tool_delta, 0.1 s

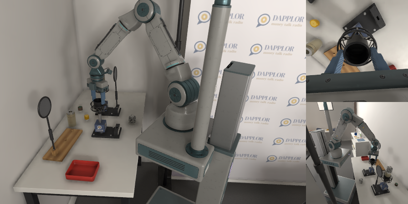R -275 569 1075, -1 100 -1, 85 1 -53, 56. Base. Camera 786, 2 47 88, 100 -4 0

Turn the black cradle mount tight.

R501500501500501555492 B500500500
